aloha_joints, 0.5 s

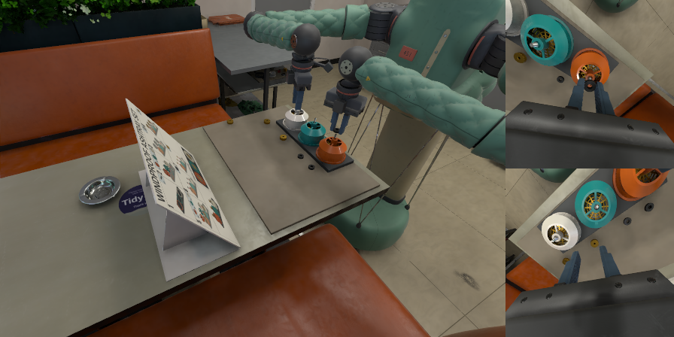R joints 85 45 -79 122 91 -99 106, 639 -132 914, 0 0 -100, 50 86 -1, 36. L joints 84 36 -81 122 88 -97 100, 611 38 888, 0 0 -100, -24 97 0, 20. Torso joints 643. Base. Camera 1242 450 1351, -43 -60 -68, -82 57 1
[1.464, 0.626, -1.411, 2.135, 1.540, -1.700, 1.745, 0.18, 1.482, 0.790, -1.372, 2.127, 1.582, -1.722, 1.857, 0.33, 0.643, 0.000, 0.000, 0.000]

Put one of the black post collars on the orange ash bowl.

[1.442, 0.631, -1.446, 2.137, 1.498, -1.668, 1.741, 0.00, 1.482, 0.791, -1.372, 2.127, 1.582, -1.722, 1.857, 0.33, 0.643, 0.000, 0.000, 0.000]
